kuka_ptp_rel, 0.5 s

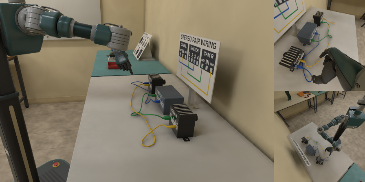R joints 71 54 -82 109 -123 111 17, 509 -289 156, 52 -11 -85, -64 -71 -30, 47, tips 15 4 123, 15 89 124, 7 44 74, -10 41 66, -21 39 60. Torso joints 738. Base. Camera -338 -1027 463, 72 59 -37, 63 -77 0

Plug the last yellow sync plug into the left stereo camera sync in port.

END
